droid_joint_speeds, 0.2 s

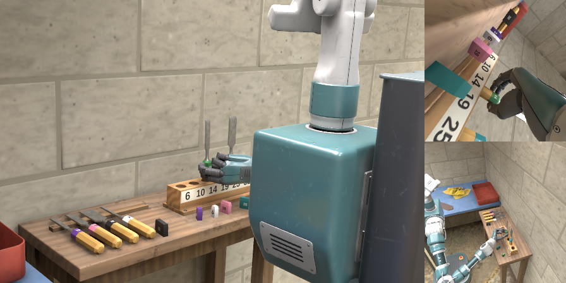R joints -2 59 -5 119 110 -16 -141, 558 -218 99, 100 4 1, -4 100 -3, 24, tips 15 28 124, 23 67 125, 6 67 125, -10 43 56, -22 42 51. Torso joints 554. Base. Camera -448 724 502, 71 -67 -24, -68 -74 5

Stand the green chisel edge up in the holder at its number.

[0.00, 0.00, 0.00, 0.00, 0.00, 0.00, 0.00, 0.66, 0.000, -0.021, 0.000, 0.000, 0.016, 0.000, 0.000, 0.016, 0.000, 0.001, -0.006, 0.009, 0.000, 0.000, 0.000, 0.000, 0.000, 0.000, 0.00]
